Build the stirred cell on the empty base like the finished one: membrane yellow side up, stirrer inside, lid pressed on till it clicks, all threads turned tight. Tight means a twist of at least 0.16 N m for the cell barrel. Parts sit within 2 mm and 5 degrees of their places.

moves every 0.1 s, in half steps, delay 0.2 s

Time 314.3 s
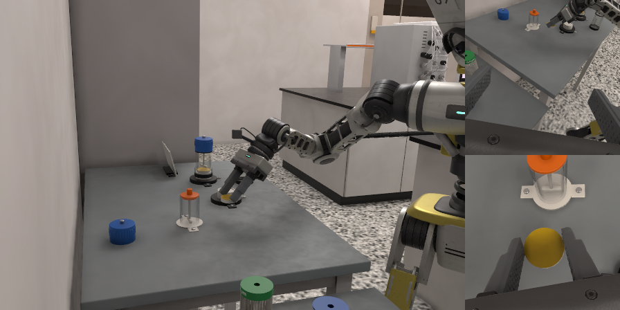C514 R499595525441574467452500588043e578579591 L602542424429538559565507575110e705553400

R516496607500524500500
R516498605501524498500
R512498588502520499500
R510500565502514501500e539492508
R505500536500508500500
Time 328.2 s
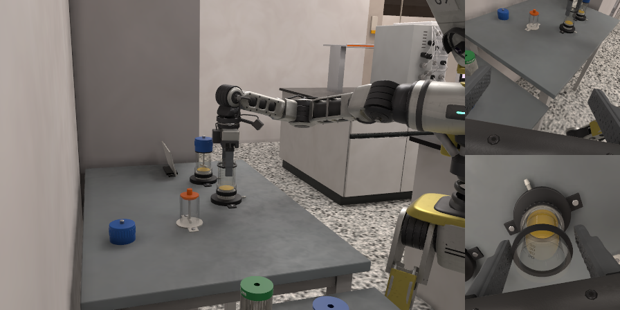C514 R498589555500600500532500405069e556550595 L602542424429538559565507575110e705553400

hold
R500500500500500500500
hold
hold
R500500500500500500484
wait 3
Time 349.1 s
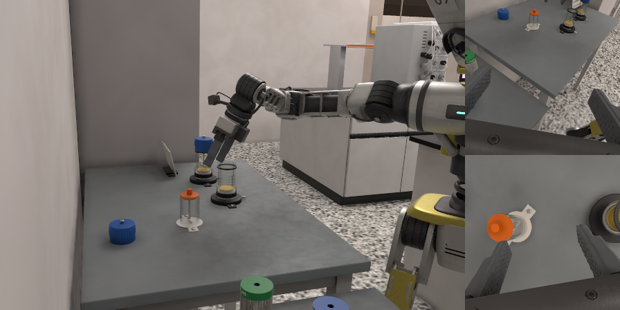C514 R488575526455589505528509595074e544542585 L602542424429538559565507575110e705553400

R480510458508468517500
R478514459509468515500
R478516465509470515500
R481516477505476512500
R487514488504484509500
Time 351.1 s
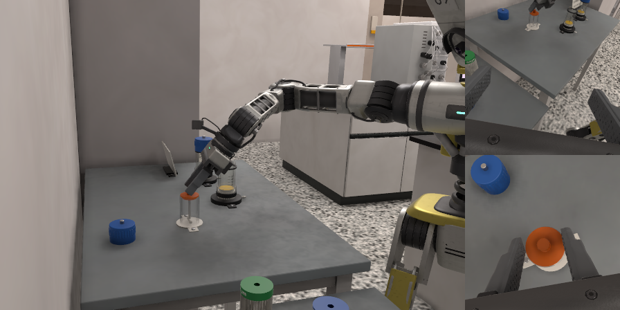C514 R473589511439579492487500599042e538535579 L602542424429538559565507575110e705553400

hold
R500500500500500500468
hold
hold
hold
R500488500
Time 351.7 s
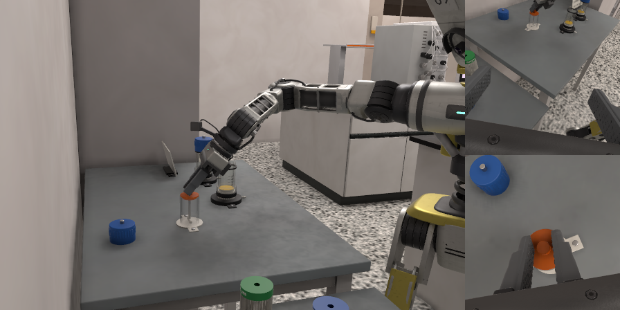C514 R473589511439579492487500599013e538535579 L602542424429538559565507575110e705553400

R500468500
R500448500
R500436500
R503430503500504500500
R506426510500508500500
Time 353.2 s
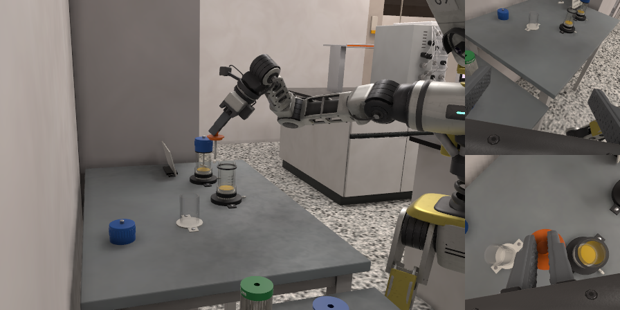C514 R490556545442579521535500594013e550550590 L602542424429538559565507575110e705553400

R521516538502518499500e525494523
R510512517
R503504505500504500500
hold
hold
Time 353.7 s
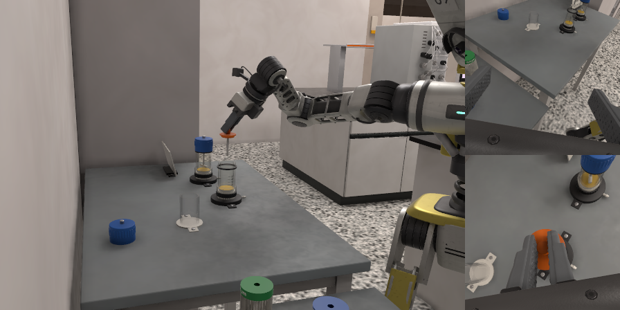C514 R496559556447579531550500587013e556549595 L602542424429538559565507575110e705553400

R498514499
R498528499
R500540500500498500500
R500546500
R500554500
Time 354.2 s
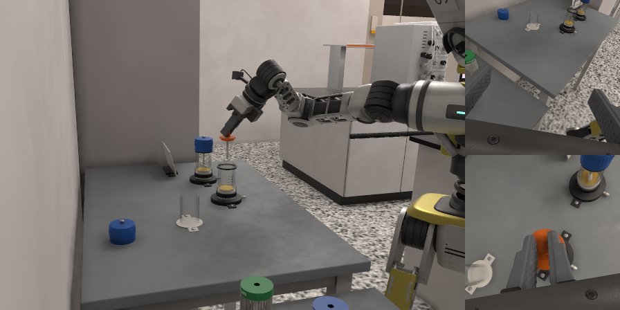C514 R496563556447579531550500586013e558551596 L602542424429538559565507575110e705553400

R500556500
R500546500
R500532500
R500522500e506514500
R500518500e505516497
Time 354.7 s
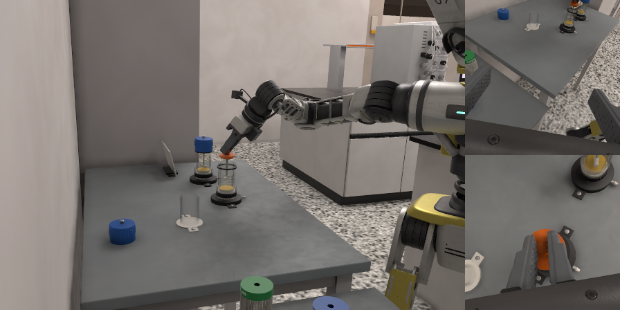C514 R496576556447579531550500587013e562553598 L602542424429538559565507575110e705553400

R500510500e504512499
hold
hold
R500500500500500500540
R500500500500500500540
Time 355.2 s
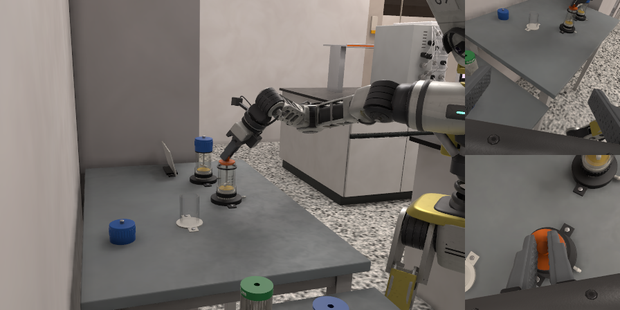C514 R496579556447579531550500587013e563556597 L602542424429538559565507575110e705553400

R500500500500500500540
R500500500500500500540
hold
hold
R500498500
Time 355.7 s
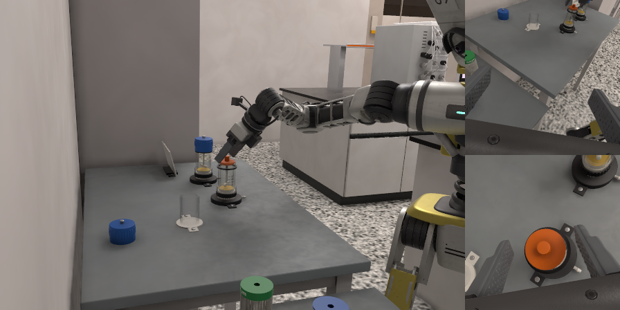C514 R496579556447579531550500587086e563556597 L602542424429538559565507575110e705553400

R507484496
R509466488
R498454467499492502500
R483454444499486502500
R465466427501482502500
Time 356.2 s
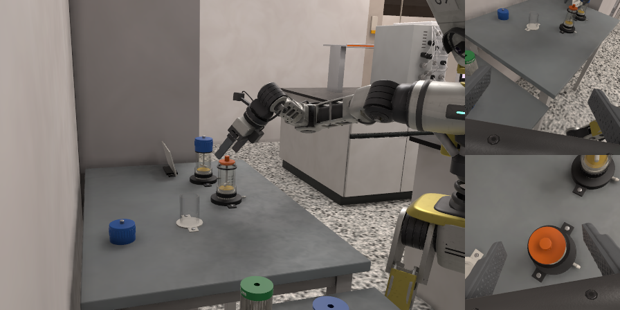C514 R496573553446579529548500588086e559554596 L602542424429538559565507575110e705553400

R453484420501482504500
R448504422501482504500
R450516429499482504500
R463524451499486502500
R480524474499492502500
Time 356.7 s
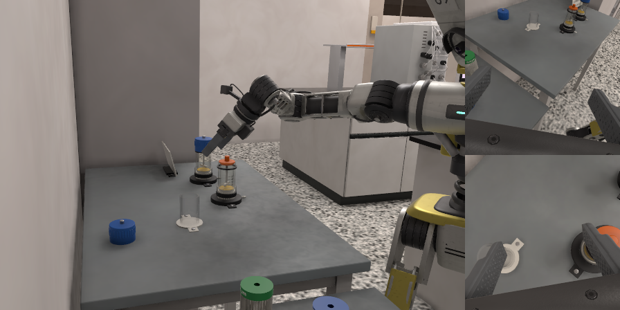C514 R485570533439577521533500594086e545543587 L602542424428538559565507575110e705553400

R492518490499496502500
hold
R498502499500498500500
hold
hold
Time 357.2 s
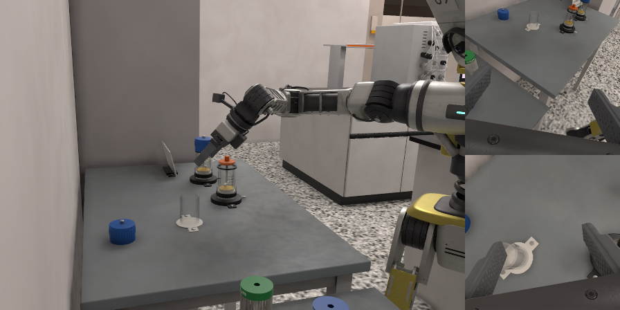C514 R482573530438576518529501596086e544542586 L602542424429538559565507575110e705553400

hold
Re501512498
hold
Re501524496
Re502532494
R500500500e502534492
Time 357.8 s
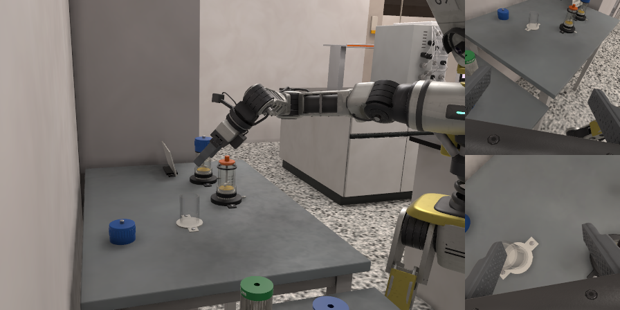C514 R482573530438576518529501596086e544545585 L602542424429538559565507575110e705553400

Re503534490
Re503540488
Re502544484
Re503548480
Re504550476
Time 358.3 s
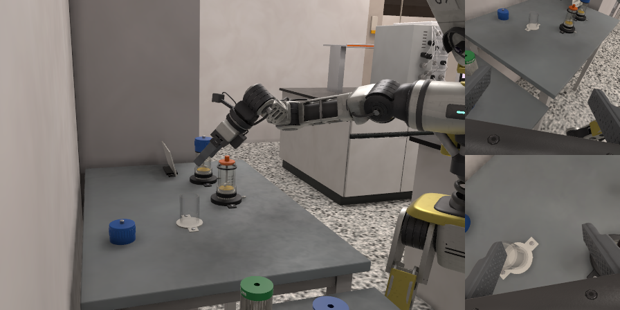C514 R482573530438576518529501596086e544555582 L602542424429538559565507575110e705553400

Re505550472
Re506550470
hold
hold
hold
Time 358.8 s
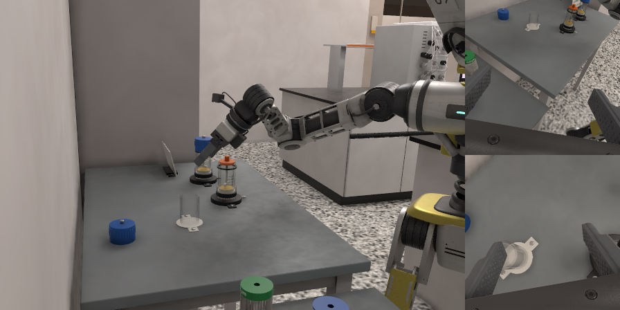C514 R482573530438576518529501596086e545567576 L602542424429538559565507575110e705553400

hold
R486508484499492502500
R468518465499484502500e488470507
R451526442499474502500e475438510
R439532426501466504500
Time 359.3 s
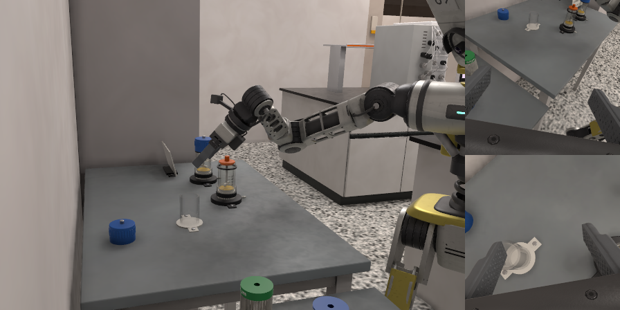C514 R479575526436576514523501597086e544564576 L602542424428538559565507575110e705553400

R432536418498464506500
R432538418499462504500
R432538418499462504500
R432540418498462506500
R432542420498462506500
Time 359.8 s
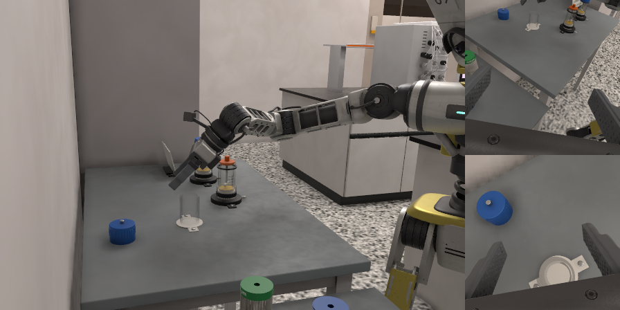C514 R461585506433574494492501600086e537558569 L602542424428538559565507575110e705553400

R434542427500462506500
R450536446499470504500
R465528466499480504500
R481516485499490502500
R493506494499496502500
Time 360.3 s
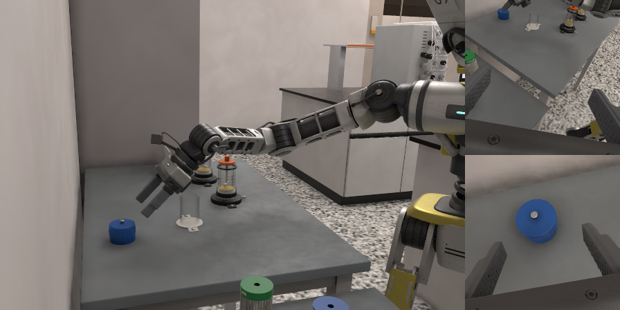C514 R447594490434571474464500593086e534564554 L602542424428538559565507575110e705553400

hold
R500500500
hold
hold
R491512496
R480522491
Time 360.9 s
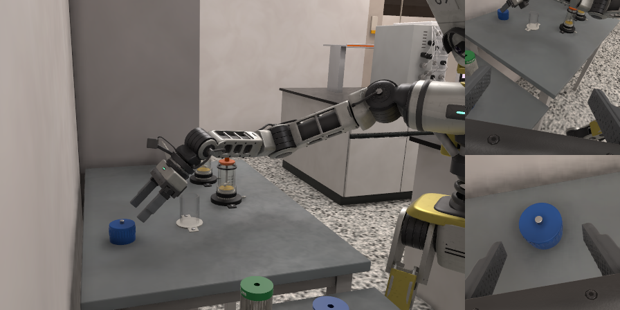C514 R446595490434570473462500593086e534565554 L602542424429538559565507575110e705553400

R472532487
R470532488
R471534486
R471534486
R474530489
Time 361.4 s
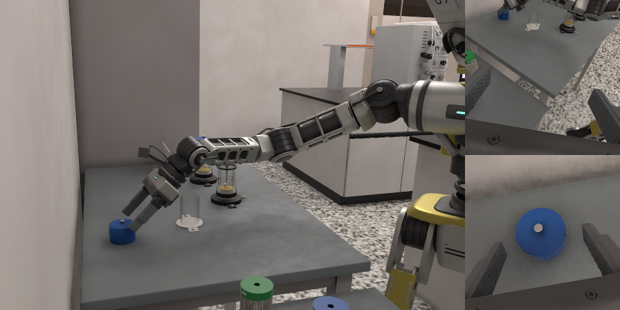C514 R440602487434570473462500593086e533566544 L602542424429538559565507575110e705553400

R480522491
R489510495500500500500
hold
hold
hold
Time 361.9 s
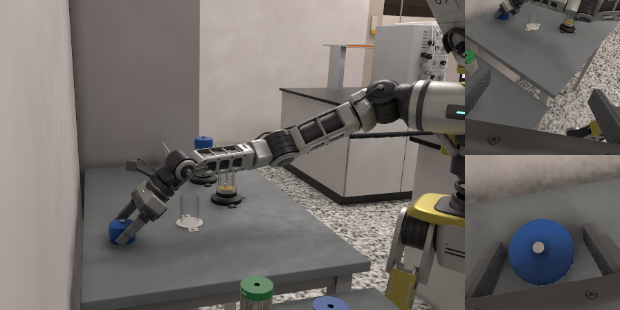C514 R435608485434570473462500593086e533566536 L602542424429538559565507575110e705553400

R500502500500500500464
hold
hold
hold
R502488501
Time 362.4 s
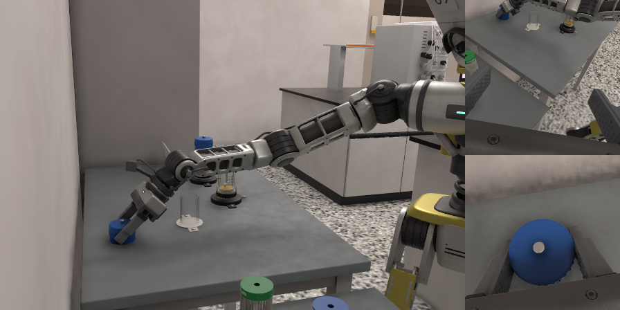C514 R435608485434570473462500593058e533566536 L602542424429538559565507575110e705553400

R503466503
R515446514
R536432530
R554432545
R567438552e515482603
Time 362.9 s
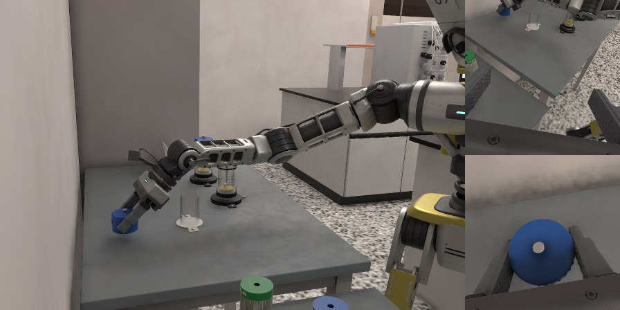C514 R438598488434570473462500593058e532565545 L602542424429538559565507575110e705553400

R569450553
R567458552
R564464550
R556470539501498498500
R548476531e522474549
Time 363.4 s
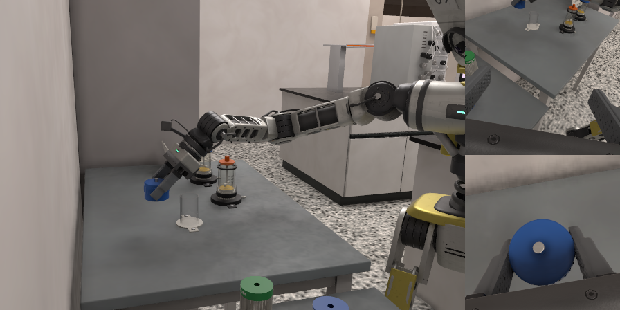C514 R456585502434570473463500593058e537554572 L602542424429538559565507575110e705553400

R544478530
R552478540
R565472554
R575468563
R578470568
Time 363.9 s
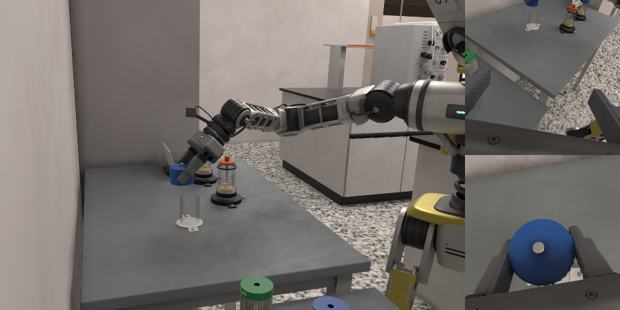C514 R470578511435571472461500592058e547559583 L602542424429538559565507575110e705553400

R579472568
R580476566
R580480564
R580486564
R568494555
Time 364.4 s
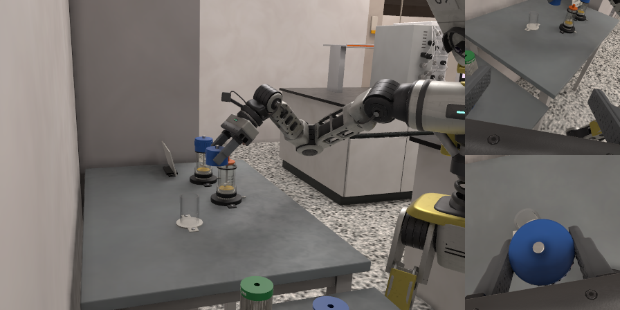C514 R492571529434570473462500592058e566573589 L602542424429538559565507575110e705553400

R548504539
R527510524
R512508511e519502507
hold
hold
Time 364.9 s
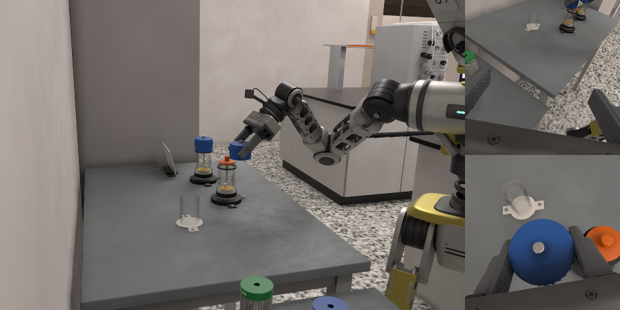C514 R503571538435571473462500592058e577579591 L602542424429538559565507575110e705553400

hold
R492500514
R482500530
R474500543
R470500550
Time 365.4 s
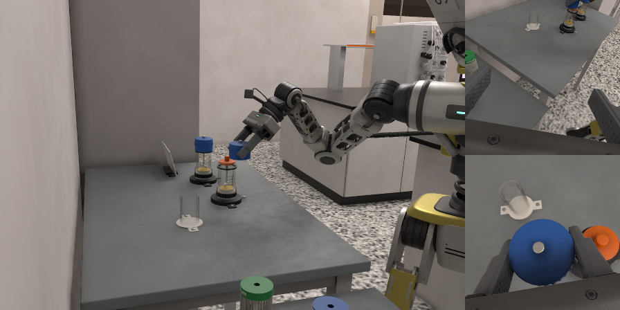C514 R501571541435571473461500592058e579579592 L602542424429538559565507575110e705553400

R470504552
R471510548
R479520534
R489528518
R496528507
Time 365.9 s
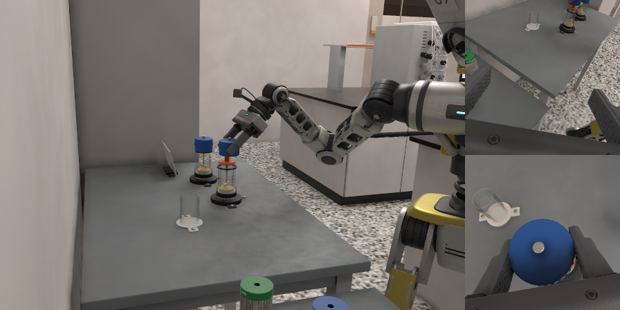C514 R494573553435571472461500592058e581579592 L602542424429538559565507575110e705553400

R499522502
R501518498
R501516498
R500516500
R500520500501500498500
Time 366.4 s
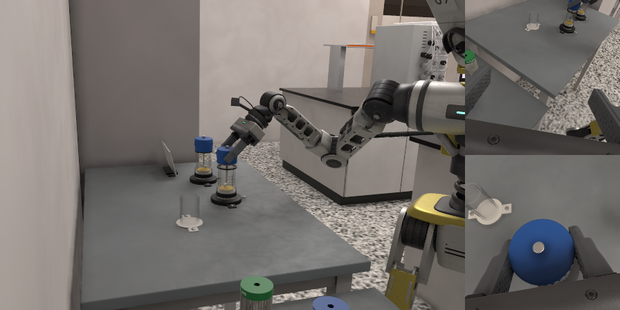C514 R494579554435571473462500592058e584581591 L602542424429538559565507575110e705553400

R500520500
R502520501501500496500
R502528501504500493500
R502534501504500491500
R500534500503500490500
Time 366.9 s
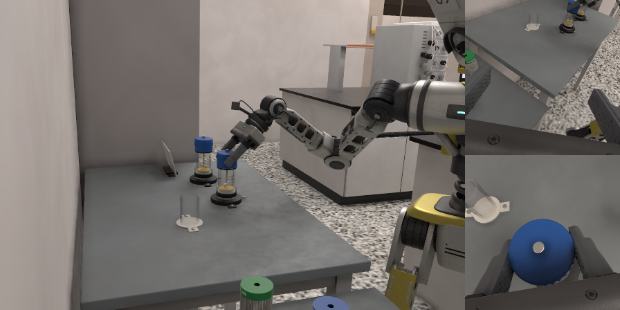C514 R494581554434571473462500592058e586582591 L602542424428538559565507575110e705553400

hold
hold
R500524500502500494500
R500512500501500496500
R501504498501500498500
R499496498500500500500
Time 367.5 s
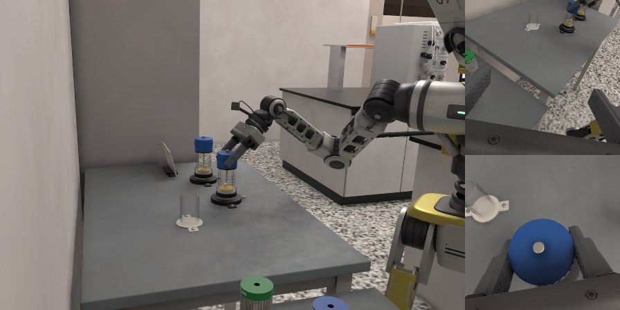C514 R494582554435571473462500592058e586582591 L602542424428538559565507575110e705553400

R499494498
hold
hold
R501494498500500500528
hold
hold
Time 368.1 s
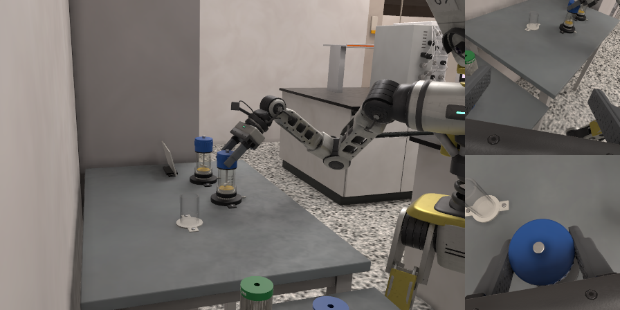C514 R494581554434571473462500592070e586582591 L602542424429538559565507575110e705553400

hold
R503490503
R513472505
R528450511
R544434520
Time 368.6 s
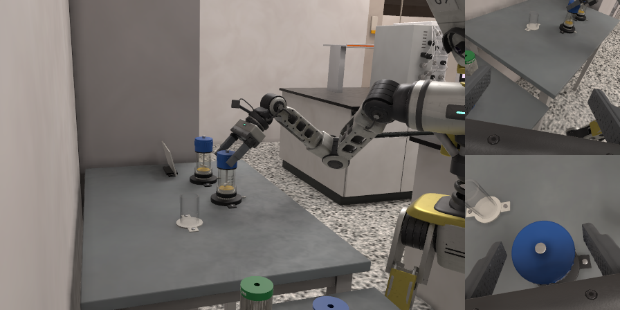C514 R495578554435571473462500592086e585581591 L602542424429538559565507575110e705553400

R558430525
R569438528
R567454528
R552470522
R531484514
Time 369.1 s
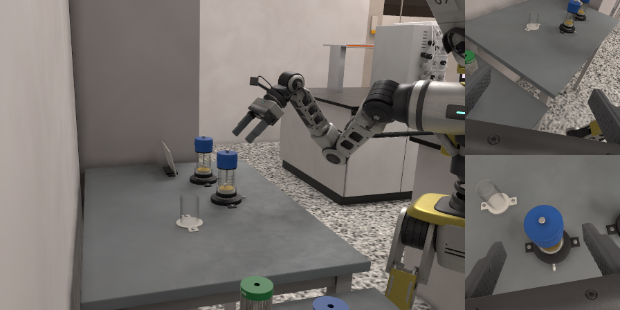C514 R510562561434571473462500592086e588579594 L602542424429538559565507575110e705553400

R513494505
hold
R500500500
hold
hold
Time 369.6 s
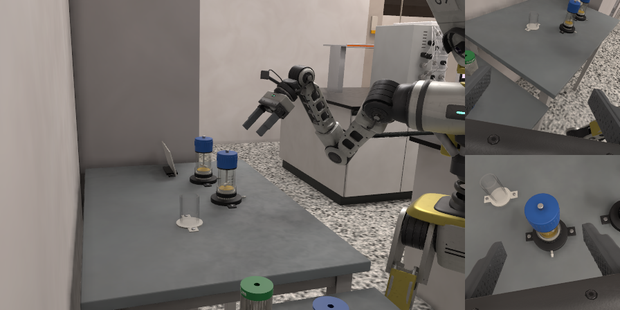C514 R515560562435571473462500592086e589579595 L602542424429538559565507575110e705553400

hold
hold
hold
hold
hold
